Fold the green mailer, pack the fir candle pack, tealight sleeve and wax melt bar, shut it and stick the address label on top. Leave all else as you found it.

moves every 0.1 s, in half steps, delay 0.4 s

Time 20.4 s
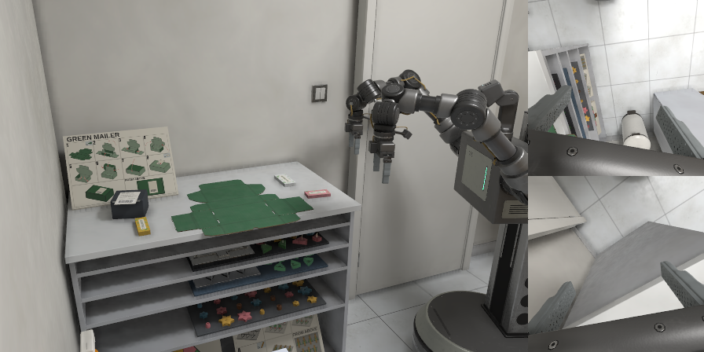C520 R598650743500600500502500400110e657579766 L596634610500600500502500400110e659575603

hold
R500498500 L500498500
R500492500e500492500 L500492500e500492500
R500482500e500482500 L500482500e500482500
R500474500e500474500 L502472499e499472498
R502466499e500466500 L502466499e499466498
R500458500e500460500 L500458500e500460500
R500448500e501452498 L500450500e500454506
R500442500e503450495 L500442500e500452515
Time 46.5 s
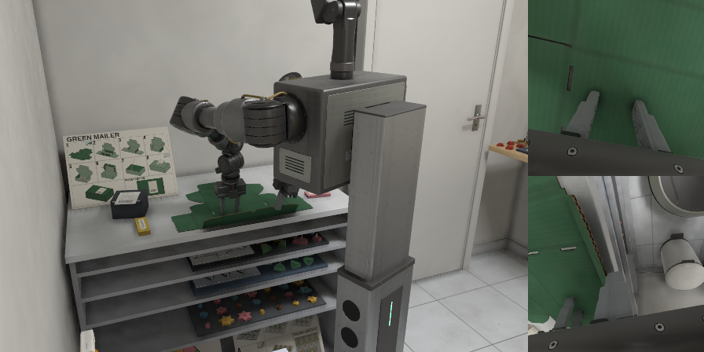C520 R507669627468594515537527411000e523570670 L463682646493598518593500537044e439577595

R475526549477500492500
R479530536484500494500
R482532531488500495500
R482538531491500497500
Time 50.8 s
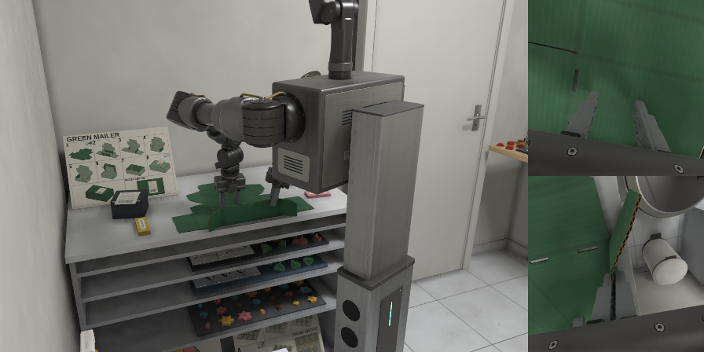C520 R504670635478597491538500407003e544570688 L463677646494598517593500536044e437572594

R505500511500484500511 L502504491523482514500
R504502507 L502504493514490510500
R501504504
hold
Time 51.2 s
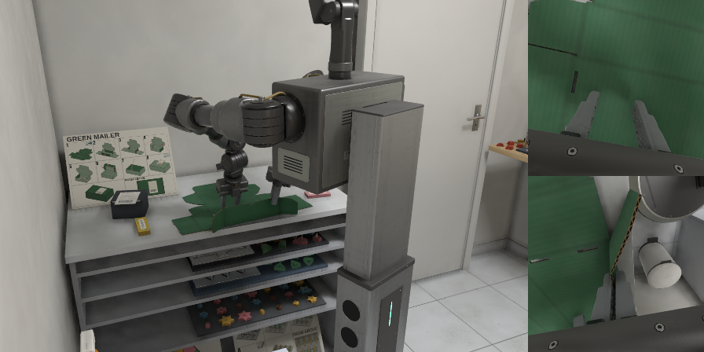C520 R505670637479597489547500411003e547569689 L463677644485594530589500546044e435574592

hold
hold
L500500500
hold
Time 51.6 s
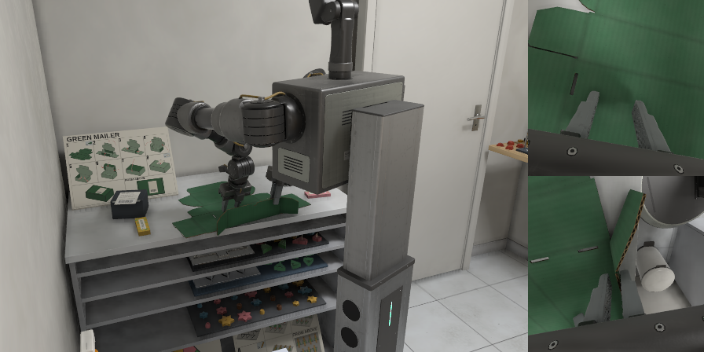C520 R505670639479597487553500415014e549568690 L464677643476589538585500553044e436577593

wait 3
R502500499
R503498497
R505498496
hold
hold
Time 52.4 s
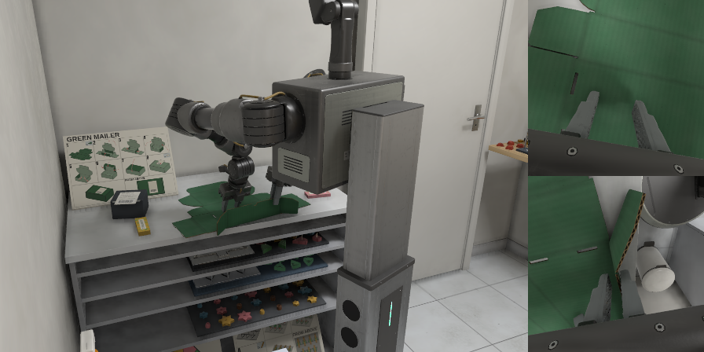C520 R505671639479597488553500415014e549569690 L463677643476589538585500553044e436577593

hold
R500472500 L500506500
R499448504500496500486 L500512500
R490446530509482502500 L500516500
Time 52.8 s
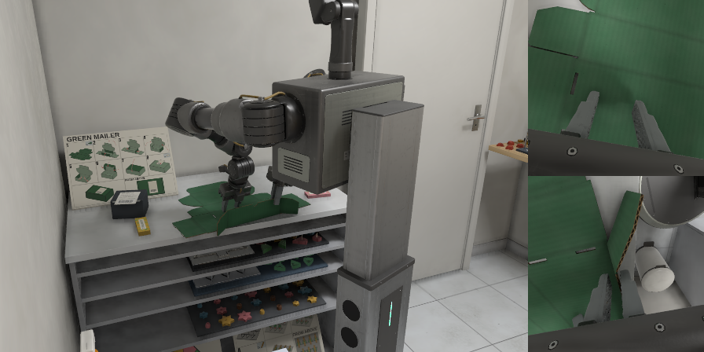C520 R506670638479597488553500415014e549569690 L463677643476589538585500553044e436577593

R485466561520464502500 L499516498
R477488590528448504500e506460500 L500516500
R475504604533440505500 L500518500
R473512611535438504500e512498507 L500518500
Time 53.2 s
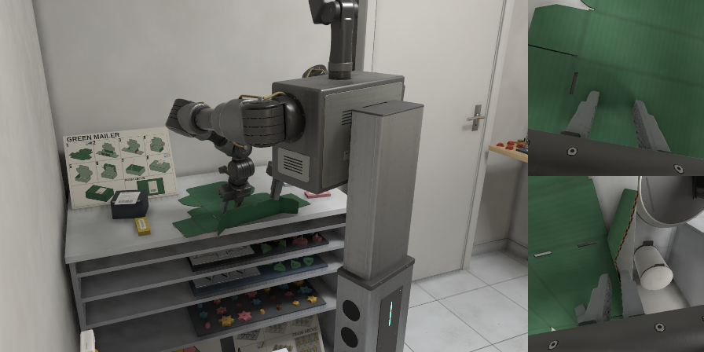C520 R506664639480597487554501416014e549565691 L463679643476589538585500553044e436578593

R474514613536440502500e516514510 L500520500
R472516615535440498500e511516507 L500522500
R472518613534440496500e512518507
R470518616534440494500e506522505
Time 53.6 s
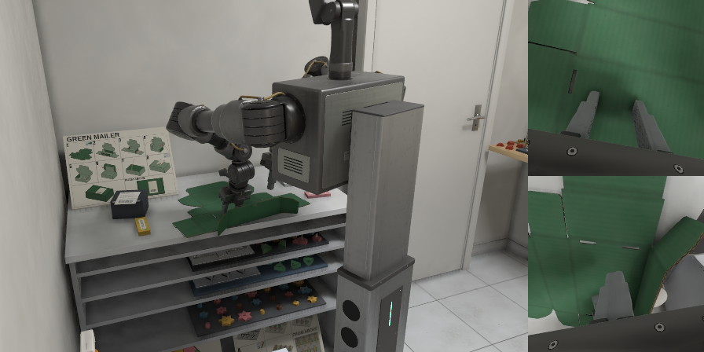C520 R502662656479598499579516441000e551557691 L463681643476589539585500553044e437580593

R472518615535442491500e507524504
R472516615534444490500e501526502
R474518613534444488500e501530502
R472520615531446486500e500534500
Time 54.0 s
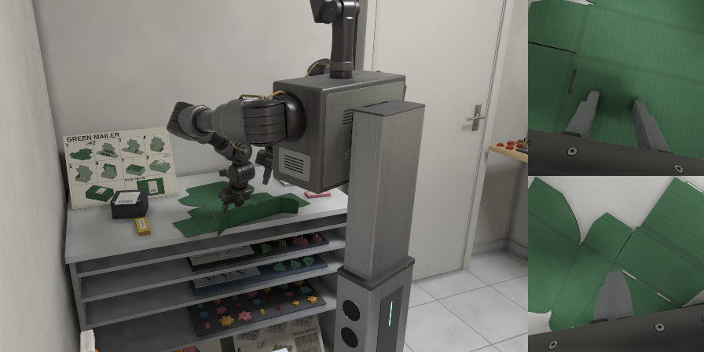C520 R497665678478597513595524482000e554559693 L463681643475588540585500553044e437581592

R475520612531448484500e495532497
R478520599527456486500e492530494 Le505510503
R481514577522464489500e497528497
R487508546513480494500
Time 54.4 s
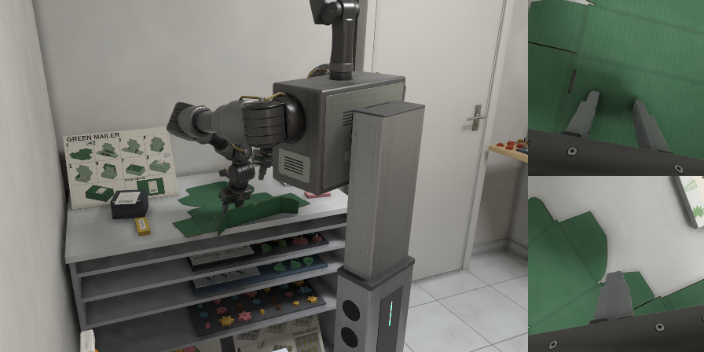C520 R492668700478594526596516524000e555564693 L463681643475588539585500553044e437581592

R496508520506492498500
R495504506
hold
R496502501500500500500
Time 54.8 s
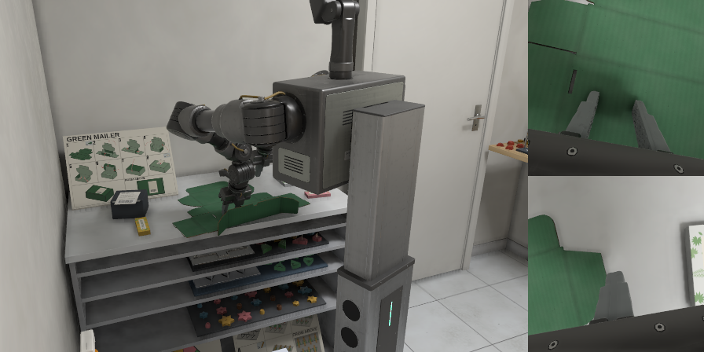C520 R488670717478591535586501551000e553570693 L463681643475589539585500553044e437580593

hold
R497504503
R495506504
hold
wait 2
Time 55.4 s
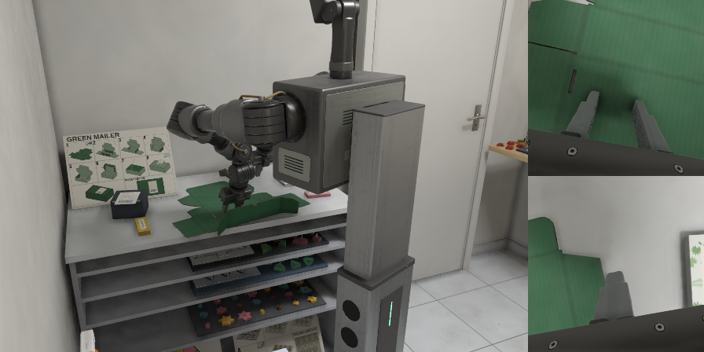C520 R488671718477591536585500553000e553571693 L463681643475588539585500553044e437580593

R496518501 L500524500
R494534500
R491548497500498500500 L500528500
R489546497
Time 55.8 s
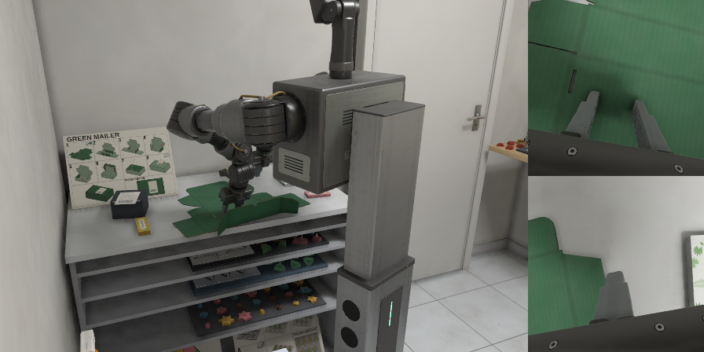C520 R488671718477591536585500553000e553572692 L463681643475588539585500553044e437580593

R491542498 L500530500
R494532500 L500532500
R486520496
R476506491
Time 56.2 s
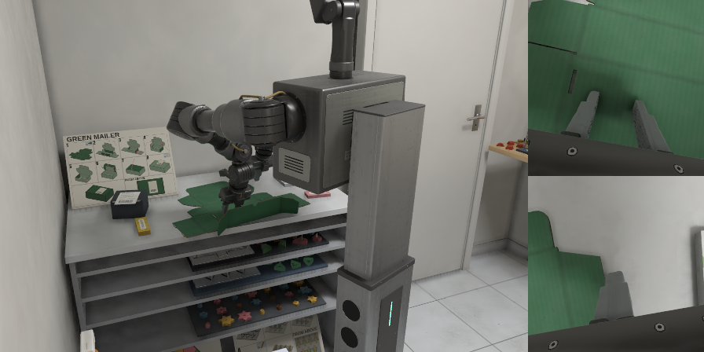C520 R487677717477590536585500553000e552576691 L463681643475588540585500553044e437580593

R479488492
R482472495
R479462492
R473458487
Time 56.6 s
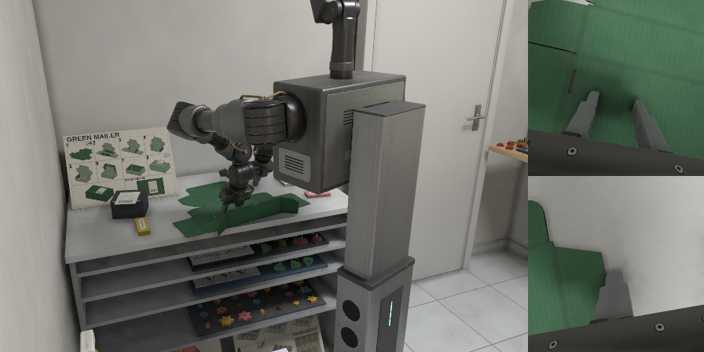C520 R485682716477590536584500554000e550580690 L463681643475588540585500553044e437581593

R473462487
R476468491496500501500
R489480499491500511500
R503490510483500526536
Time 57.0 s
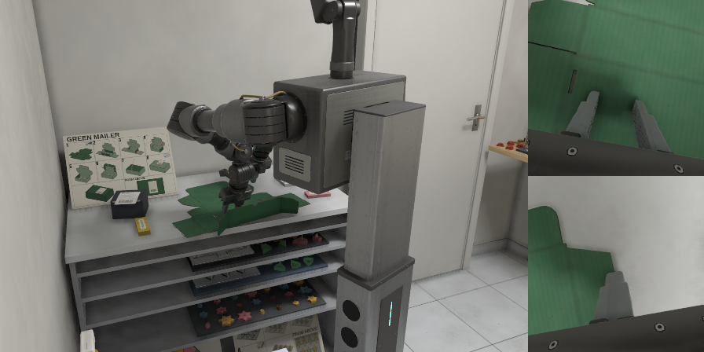C520 R482676714477590536585500553000e548577689 L463681643475588540585500553044e437581593

R518498518476500539500
R518502518474500545500
R510506512478504551500e617536535
R500510506480506552540e605546522
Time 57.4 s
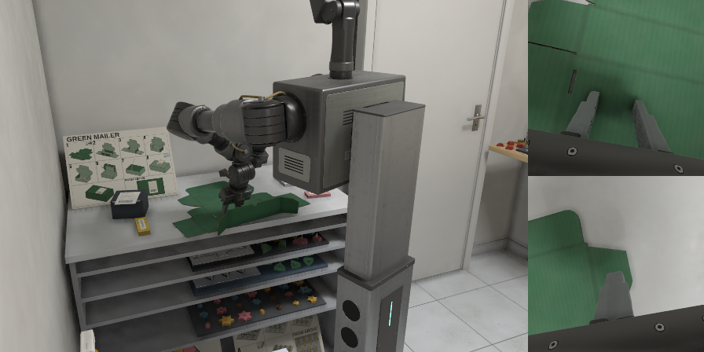C520 R479670712473590533584506553000e548573690 L463681643475588540585500553044e437581593

R497514505482510549528
R496514507479514546500
R497512509471522536500
R498512509464528526500
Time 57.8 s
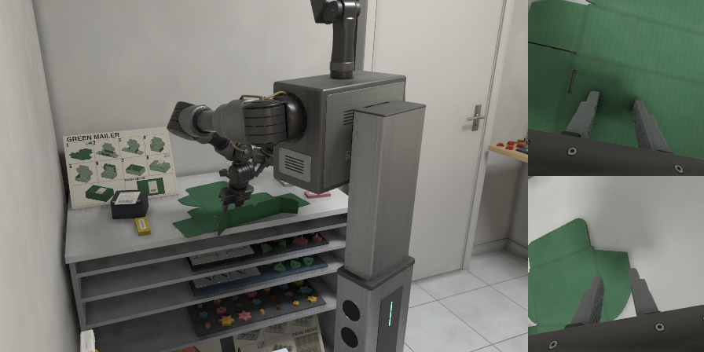C520 R482669714447582521578538549039e569577698 L463681643475588540585500553044e437581592

R497510509458532521500
R495512510458532519500
R495514512458530519500
R495512512460530519500
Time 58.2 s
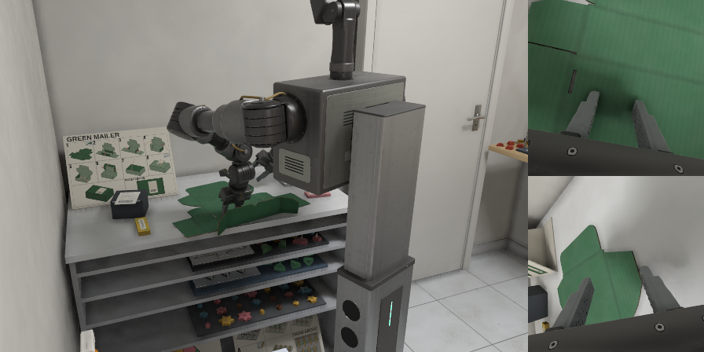C520 R482671714428568517569565532060e583588699 L463681643475588540585500553044e437581593

R497512509463526515500
R496510507470522511500
R495508506483512507500
hold
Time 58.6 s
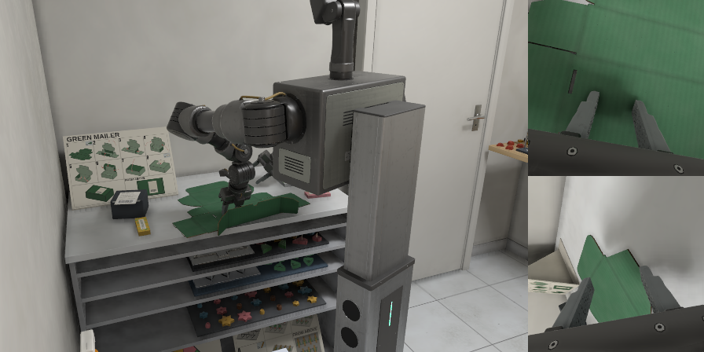C520 R482672716423562514562578497060e587595698 L463681643475588540585500553044e437581593

hold
hold
hold
hold
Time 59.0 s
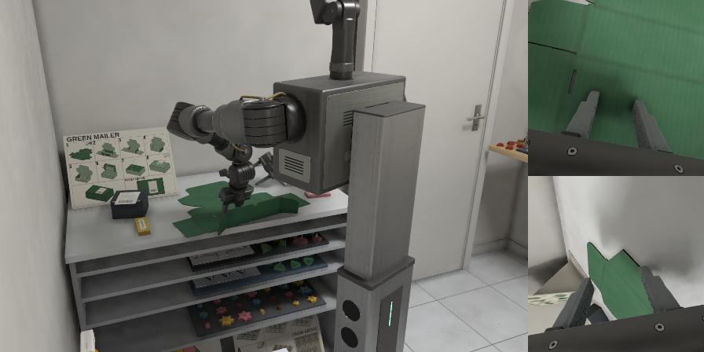C520 R482673716420559514555580477060e589599696 L463681643475588540585500553044e437581593

R497506505
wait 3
R499506504505494490460 L500534500
R502504506513488481460e480466510
R502500508521482473460
R504502507525478465460
R504502507528474460466 L500536500
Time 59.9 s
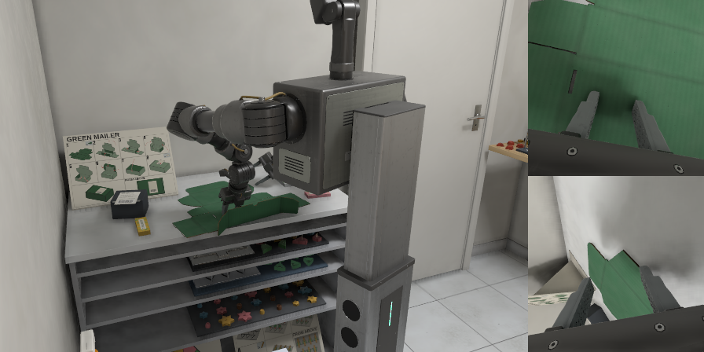C520 R482673716420559514555580477060e589600696 L463681643475588540585500553044e437581593

R504502507530474460500
R504502507530474460500
R506502506530474460500
R505502509528474460500
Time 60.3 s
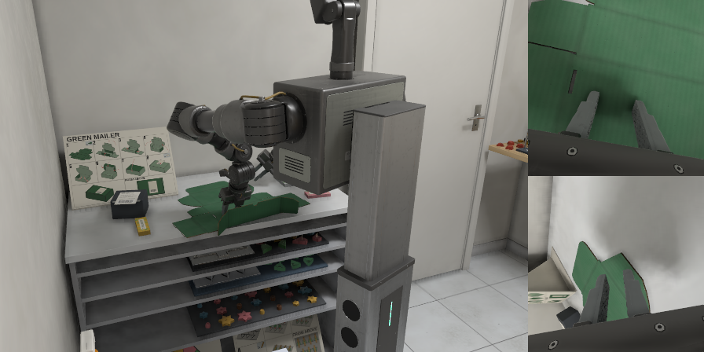C520 R483673717431571514571570496013e584592698 L463681643475588540585500553044e437581593

R505504509528474460500
R504504507528474460500
R504504505530474462500e429464480
R502506506530474462500
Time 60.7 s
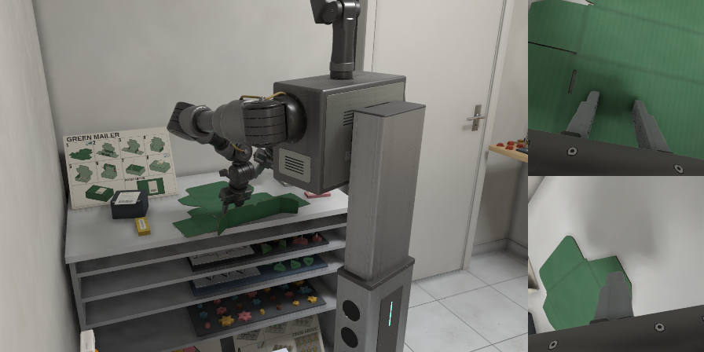C520 R485672717449584519585547523000e574583699 L463681643475588540585500553044e437581593

R499512504528476462500
R497536503517486474500
R494558500507494488500
R494560502
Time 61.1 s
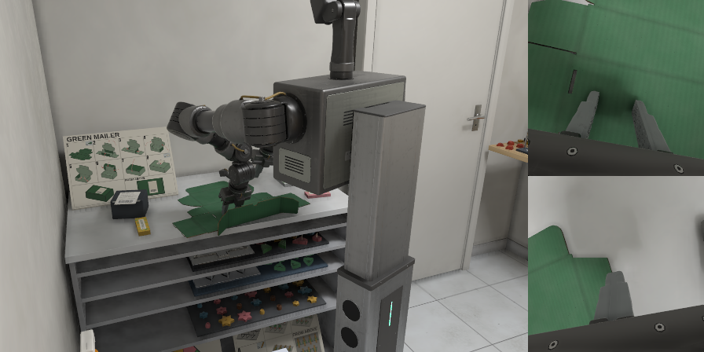C520 R486672717467590529587518545000e562576696 L463681643475588540585500553044e437581593

R492544500500500500500
R484524496e493526492
R476508491e491518492
R479488492
